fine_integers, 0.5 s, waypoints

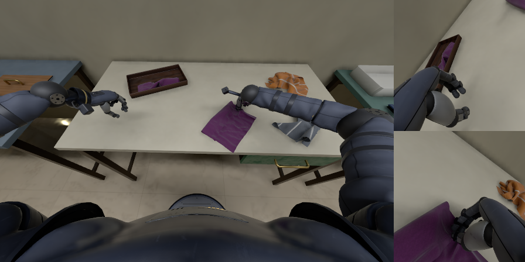R 621 -230 855, 1 1 -100, 94 -35 1, 0, tips 16 41 124, 23 53 125, 6 53 125, -10 41 63, -21 39 58. L 501 337 962, 7 -5 -100, -86 51 -9, 24, tips 15 -27 125, 24 -67 126, 6 -66 125, -10 -40 66, -22 -40 59. Base. Head 0 57. Camera 119 1 1403, 54 0 -84, 0 -100 0
62135,-23041,85474,25784,17935,170,0,1563,4094,12379,2324,5304,12493,636,5284,12477,-992,4079,6349,-2143,3943,5755,50147,33682,96222,-15368,26904,-1169,2420,1466,-2733,12461,2356,-6655,12554,616,-6650,12544,-983,-4034,6586,-2163,-3952,5921,0,0,0,-4,10006

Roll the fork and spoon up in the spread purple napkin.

56853,-25486,85165,28322,13607,-18,0,1546,3966,12424,2325,5337,12507,637,5254,12460,-990,4081,6469,-2099,3941,5755,50193,33648,96213,-15368,26904,-1159,2451,1492,-2793,12463,2356,-6607,12536,614,-6653,12553,-983,-4034,6598,-2143,-3955,5927,24,0,0,-1,10004
